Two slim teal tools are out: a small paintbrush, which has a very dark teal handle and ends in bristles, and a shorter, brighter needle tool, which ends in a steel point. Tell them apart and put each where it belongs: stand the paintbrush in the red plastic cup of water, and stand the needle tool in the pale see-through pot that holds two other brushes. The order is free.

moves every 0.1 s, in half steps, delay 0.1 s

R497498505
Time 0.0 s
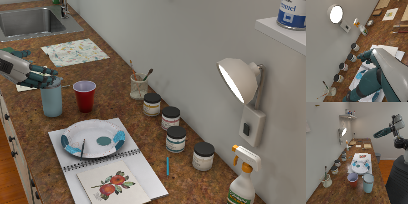C532 R422636520547534582577531443096t515488623i521606624m504606625r487607622l472604602e395620422

Rm500498500
Ri498500500m500481499r500489501l500498501
Ri496500500m500456485r500458494l502476507
Ri495500500m502445462r502437467l506446496
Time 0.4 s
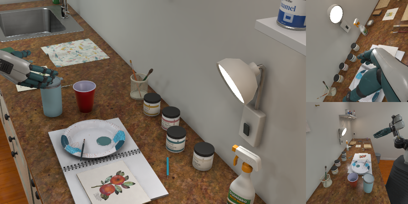C532 R422636520546534582577531444091t515488623i519605624m504583622r487589622l472597606e396620422

Rm502460457r503450448l507440468
Ri498500500m502483470l505462455
Rl501489465
Rm500499494l500500486
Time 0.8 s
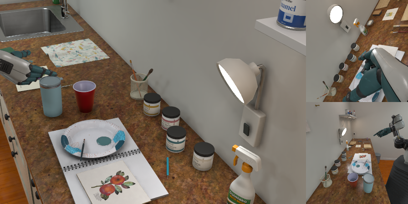C532 R422636520547534582577531444071t515488623i516605624m506543579r490539571l479538566e396620422

Rt500501500i500499500m500500495r500501495l500501494
R499500513503502505500t500512501i500489501
R504504528507502513500t500515501i500487501
R512510547513504522500t500513499i500485495
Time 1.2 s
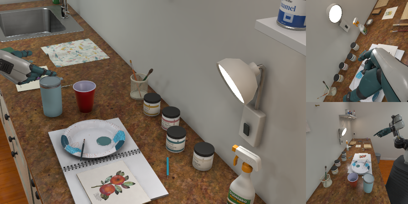C532 R422637522546534582575535444056t515498624i515595625m506544574r490540566l479539560e397618423

R519518563519506533500t500511493i500486487
R524524577525510540500t500513484i500487483
R528530586528512545500t501510485i501490489
R527532590528512547500t501510489i501490495
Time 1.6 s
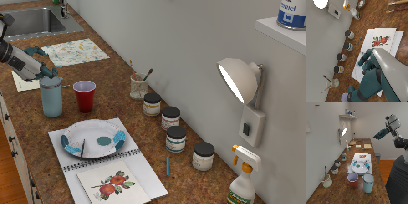C532 R427642536542532585559561447031t516515611i516577609m506544574r490540566l479539560e410613436

R529536592531512549500t501511496i501491499
R529536590533514548500t501507499i501495500
R531538590533514548500t500503500i500497500
R531538588532512546500
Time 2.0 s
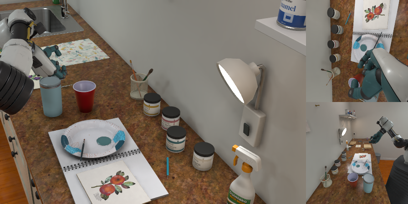C532 R434650553540528587529587459017t517524607i517569608m506543574r490540566l479539560e423616450

R530540586532512546500i500499500
R530540584533512548500
R529540580533512548500t500503499i501496499m500500499r500500499l500501499
R530540575534512546500t500502500i500499500m501500500r500500499l500501500
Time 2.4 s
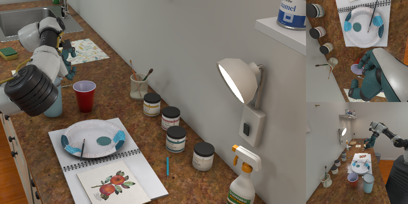C532 R441658570540521589495598479016t517524607i517567608m506543574r490540566l478539560e434625459

R530540574534514546500t501504499i501496499m500500499l500500499
R529540570534514546500t501501500i500502500m500500501r500500501l501500500
R526542566536514544500
R527542560536512544500
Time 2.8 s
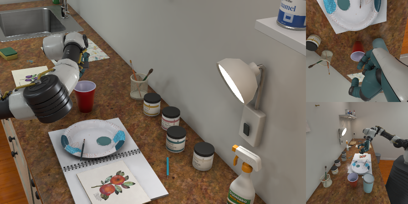C532 R448667583544514589463593504014t518527606i518567607m506543574r490540566l479539559e440635466

R525542552536512544500
R525540544538514543500
R523540540540516543500
R521540532539518541500
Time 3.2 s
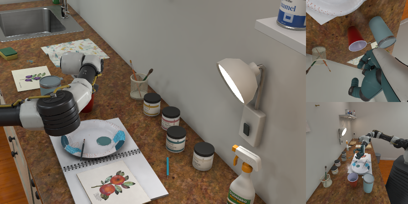C532 R454676592550506586439573530014t518526606i518568608m506543575r490540566l479539559e444648468

R517540525537518541500
R515538513537520541500
R513536503537522539500
R511534496538524537500e497586484
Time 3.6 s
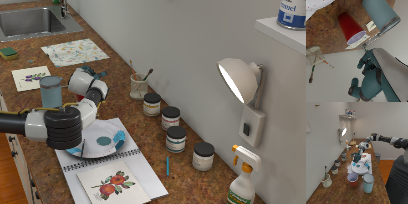C532 R458685595561501579428542555014t518526606i518568608m506543575r490540566l479539559e446661468

R508534488536526537500e492586481
R506532480534528538500e485598477
R504530473532530538500e478604474
R504526469530530537500e486556481
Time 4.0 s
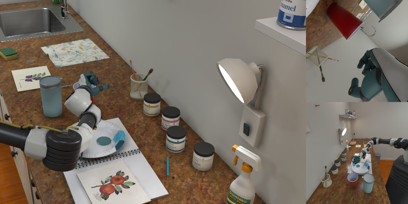C532 R461692591575502566434507574014t518526606i518568608m506543575r490540566l479539559e443677464

R499524467528530535500e490520484
R497520464528528535500e489530486
R498522460528530537500e479556478
R498518453528532537500e470572476
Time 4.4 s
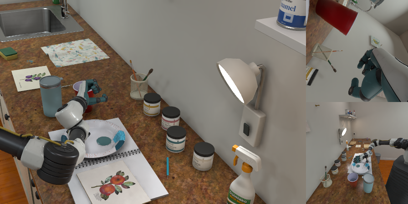C532 R462697583585511551452477585014t518526606i518568608m506543575r490540566l479539559e440683460

R498520449527534539500e465578477
R496518450527536539500e456578476
R495520448527536539500e455574481
R495520448527536539500
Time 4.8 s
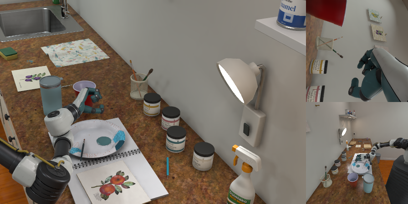C532 R462703570590530531487449585014t518526606i518568608m506543575r490540566l479539559e433699456

R495516448524536538500
R493518448525536540500
R493518448524536538500
R491518449524538538500
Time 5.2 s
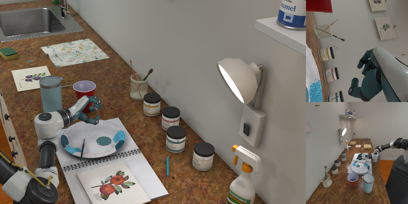C532 R461708560586548519519437576014t518526606i518568608m506543575r490540566l479539559e423711454

R492520451524538538500
R490520453524538538500
R489520455524540536500
R487520458524542536500
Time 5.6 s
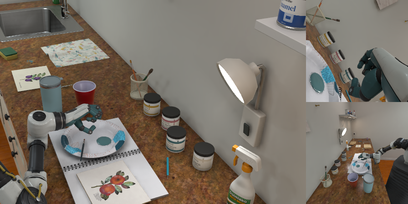C532 R459713550574567507553435555014t518526606i518568608m506543575r490540566l479539559e414722457

R486522460522542536500
R484522464521542534500
R483522469521542532500
R482522473519542531500
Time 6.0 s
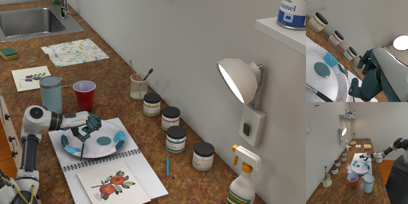C532 R456719542556583500580445525014t518526606i518568608m506543575r490540566l479539559e405731466

R483518479516540527500
R487516484513534522500
R490510490508526517500
R491506494504516511500
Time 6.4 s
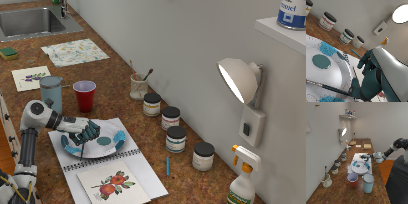C532 R452723537541591497591459499014t518526606i518568608m506543575r490540566l479539559e402735474

R493500497501508506500
hold
hold
hold
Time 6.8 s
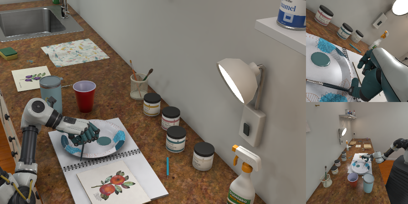C532 R452723537539592496592461497014t518526606i518568608m506543575r490540566l479539559e401736476

hold
hold
R496496503
R496494503
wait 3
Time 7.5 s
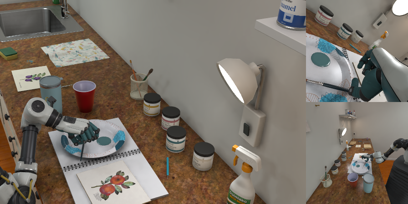C532 R452723537539592496592461497014t518526606i518568608m506543575r490540566l479539559e401736477

R490504484
R484510464
R479516449502502498500
R476518446
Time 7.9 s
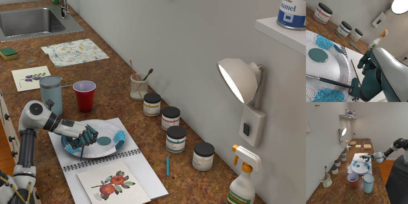C532 R450725531540592497592460496014t518526606i518568608m506543575r490540566l479539559e403733467

R481524457
R488524472
R495524487
R498520492
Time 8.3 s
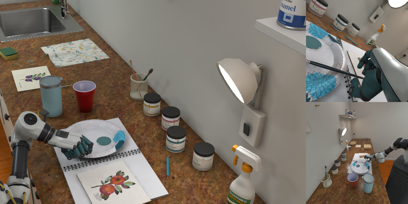C532 R448730524540591497591460496014t518526606i518568608m506543575r490540566l479539559e403728454

hold
hold
R496498503
Rt500505500i500495500
hold
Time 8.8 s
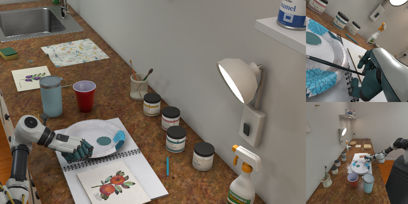C532 R448732524540591497591460496013t518527606i518567608m506543575r490540566l479539559e403727452

Ri500495500
Ri501495500
Rt500501500i501495500
Rt500502500i501495500
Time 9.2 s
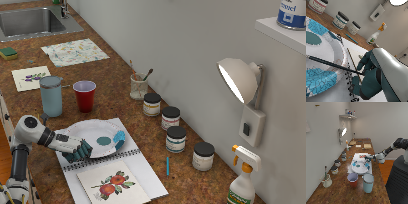C532 R448732524540591497591460496005t518532606i518560608m506543574r490540566l479539559e403727452

Rt500503500i500495500
Rt500503500i500495500
Rt500503500i500495500
Rt500503500i501495500
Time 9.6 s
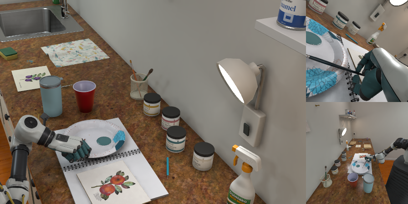C532 R448732524540591497591460496000t518535607i519554608m506543574r490540566l479539559e403727452

Rt500503500
Rt500500499i500498499r500500499
Rt501504497i501496497m500500498r500500498l500500499
Rt501507495i501493494m500500497r500500497l500500497
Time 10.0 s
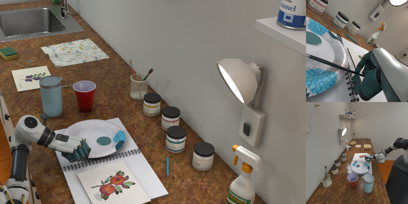C532 R448732524540591497591460496000t518536606i519552608m506543574r490540566l479539559e403727452

Rt501509496i502492495m500500497r500500497
Rt501508496m500500497r500500497l501500497
Rt500507497i501494497m500500497r500500497
Rt501508496i502493496m500500497r500500497l500501498
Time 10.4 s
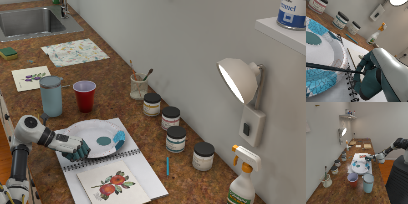C532 R448732524540591497591460496000t518539605i520549606m506543570r490540562l479539555e403727452

Rm500500497r500500497l500500498
Ri501493496m500500497r500500497l500500498
Rt501509496m500500497l500501498
Rm500500497r500501498l500501498
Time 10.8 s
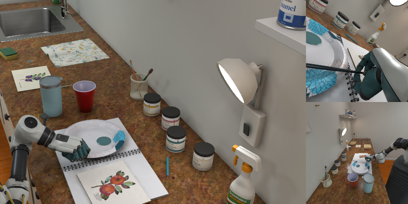C532 R448732524540591497591460496000t518539605i520549606m507543566r491540558l479540553e403727452

R497498505
Rm500501498l500501499
R497498505r499501499
Rm500501499
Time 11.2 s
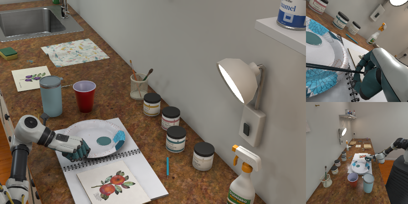C532 R448732524540591497591460496000t518539606i520549607m507544563r490541557l478541551e402728453

Rr499501499
Rr500502499
Rt501507496i501495496m500500501r500501500
Rt500500499i499504499m500499505r500498502l501499503
Rt500492500i498514501m500501507r500498505l501498507
Rt500488502i498516501m500499509r500499508l500498505
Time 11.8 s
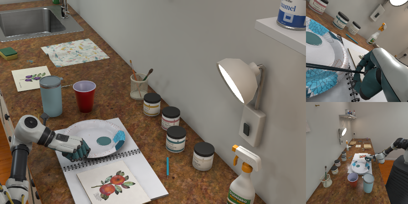C532 R448732524540591497591460496000t518539605i519552606m507544566r490541558l479541553e402728453

Rr500500507
Rt499494501l500500502
Rm500500502
hold
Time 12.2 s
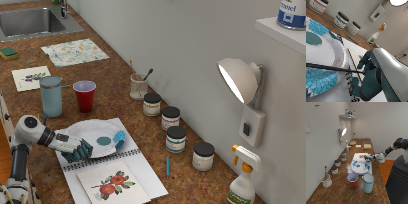C532 R448732524540591497591460496012t517528607i518566607m507543573r490540566l478539558e402728453

Rl500500501
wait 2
R498496509501490496500
R499494515501482494500t500505499i500495500
R499494513501484496500
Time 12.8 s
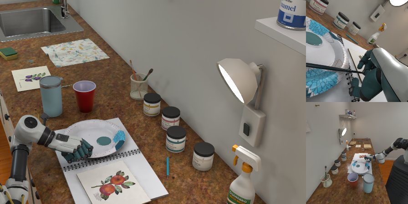C532 R448732525542591499591458499013t517527607i517566607m507543574r490540566l478540559e404726450

hold
Rt501502500i501495500
hold
Rt500502500i500495500
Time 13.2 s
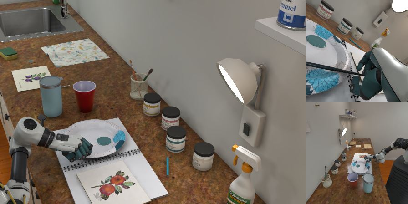C532 R448732526543590501590457504004t517532606i518560608m507543574r490540566l478540559e406724448

Rt500503500i500495500
Rt500503500i501495500
Rt500503500i501495500
Rt500503500
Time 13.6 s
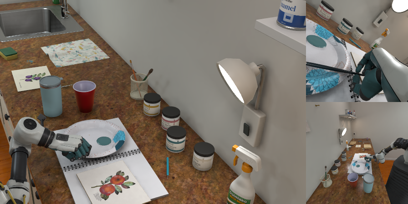C532 R448732526543590501590457504000t518535606i519554608m507543574r490540566l478540559e406724448

Rt500500499i500499499
Rt500503497i500496497m500500498r500500498l501500499
Rt501507496i501493495m500500497r500500497l501500497
Rt501508496i501493495m500500497
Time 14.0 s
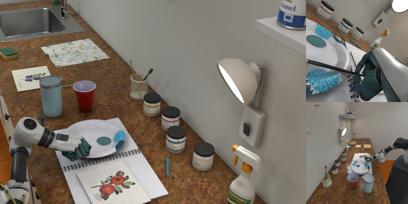C532 R448732526543590501590457504000t517536605i519552607m507543573r490540565l479540558e406724448

Rt501508496i501493496m500500497r500500497l501500498
Rm500500497r500500497l501501498
Rt501508497m500500497l500500498
Ri501492496m500500497r500500497l500500498
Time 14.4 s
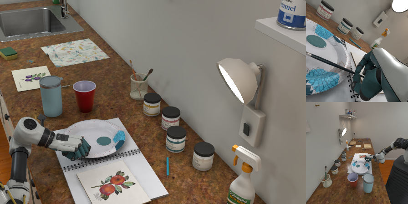C532 R448732526543590501590457504000t518537605i519551607m507544569r490540561l479540555e406724448

Rm500500497l500500498
hold
R496492503t502509495i499492495m500500497r500501498l500501498
R497482505
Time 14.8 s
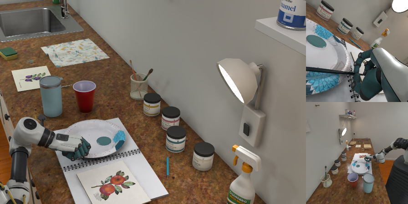C532 R448731526543590501590457504000t517538606i522550607m507544566r490540558l479540553e406723448

R497474513
R495468526m500501498r500501499l500501499
R489464537499496496500
R485456548496492491500
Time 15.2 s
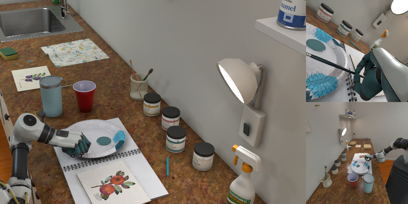C532 R448727528543590501590457504000t517538606i519550607m507544563r490541557l478541551e403730457

R480450551493486485500r499501499
R476444552490480480500
R476442550485476477500
R478440550481474477500
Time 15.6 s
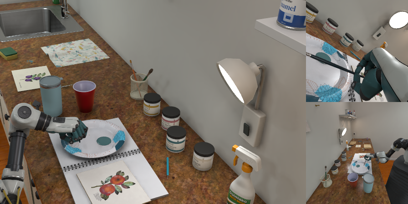C532 R444715540554584501583447519000t517538606i519550607m507545563r490542556l478542551e386742478

R480436551479474480500
R482432553477474480500
R483432555476474481500
R485430554474476481500
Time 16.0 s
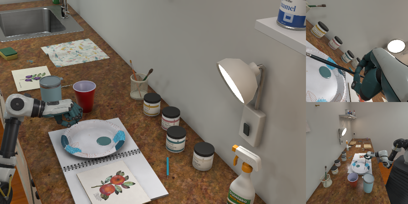C532 R442704548563577499572442538000t517538606i519550607m507545563r490542556l478542551e374743500

R485428556472474481500
R486426558470474482500
R484422561470472482500
R485418564469472480500
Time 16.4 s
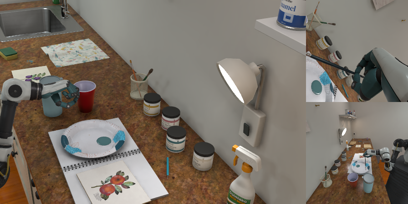C532 R440689560573569496556444561000t517538606i519550607m507545563r490542556l478542551e368737523

R486414570466468476500
R487412576464466475500
R490416580464464475500
R496420587466460476500
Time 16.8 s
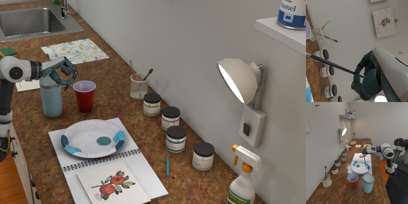C532 R438672575583556499532455583000t517538606i519550607m507545563r490542556l478542551e366724542

R504432595471456477500
R511448602473454479500
R516466607479450478500
R519482610483448479500
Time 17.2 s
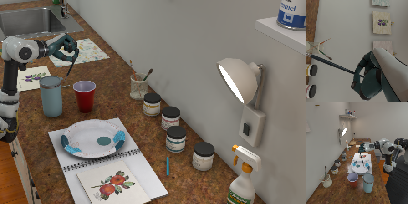C532 R440660595589544514500471596000t517538606i519550607m507545563r490542556l478542551e377714550

R520496606488446480500
R521508602490446482500
R521514590494450483500
R518518576497456486500
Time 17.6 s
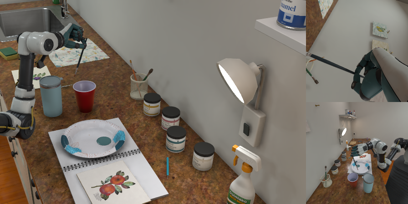C532 R444659618584534541463483591000t517538606i519551608m507545563r490542556l478542551e392712547

R514516558498464490500
R511512541498474492500
R505506525501484496500
hold
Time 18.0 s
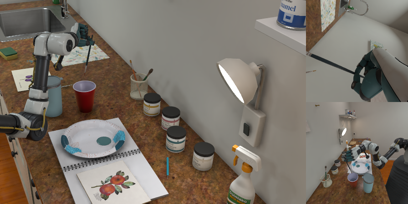C532 R447662630576530558443488581000t517538606i519551608m507545563r490542556l478542551e400711544

hold
hold
hold
hold
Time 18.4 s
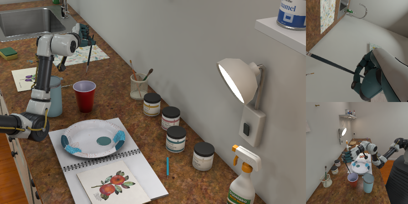C532 R447662630575529560441487580000t517538606i519551608m507545563r490542556l478542551e400711543

hold
R497496496
R497496495
R497496495
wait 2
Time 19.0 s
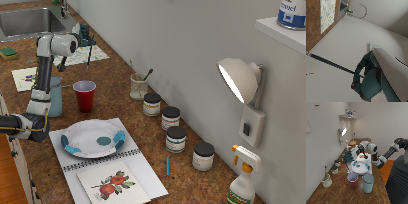C532 R447662630575529560441487580000t517538606i519551608m507545563r490542556l478542551e400711543

hold
R498498498
Re500496492
Re499490486
R496496499e496484480
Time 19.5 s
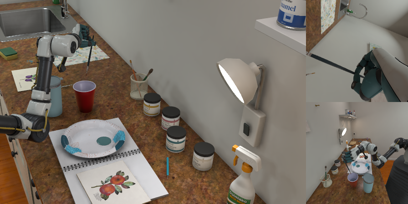C532 R447662630575529560441487580000t517538606i519551608m507545563r490542556l478542551e400710542

Re495484477
Re495482475
Re495480475
Re495478475
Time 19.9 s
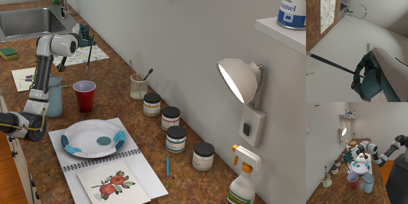C532 R447662630575529560441487580000t517538606i519551608m507545563r490542556l478542551e399707537

R498498498e495478475
Re495478477
Re496480480
R496496499e499484484
